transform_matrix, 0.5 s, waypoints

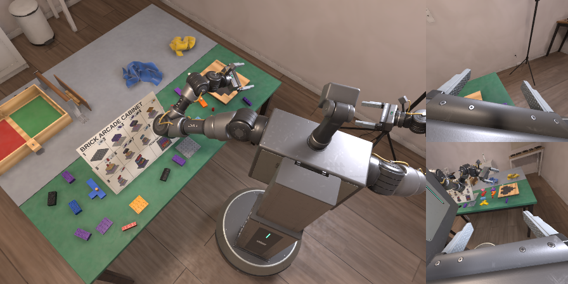R 378 -167 336, 7 93 -37, 99 -9 -6, 110. L 436 365 261, 77 -55 -32, -63 -70 -34, 110. Base. Camera -520 155 1297, 46 17 -87, 40 -92 3
right matrix: 0.090 0.994 0.067 0.378 0.360 -0.095 0.928 -0.167 0.928 -0.059 -0.367 0.336; gripper: 0.110
left matrix: 0.041 -0.632 0.774 0.436 -0.463 -0.698 -0.546 0.365 0.885 -0.335 -0.322 0.261; gripper: 0.110
base: 0.000 0.000 0.000

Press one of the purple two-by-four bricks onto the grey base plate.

right matrix: 0.086 0.994 0.070 0.374 0.360 -0.096 0.928 -0.167 0.929 -0.055 -0.367 0.337
left matrix: 0.038 -0.630 0.775 0.432 -0.463 -0.699 -0.545 0.365 0.886 -0.338 -0.318 0.263
base: -0.127 0.000 0.001
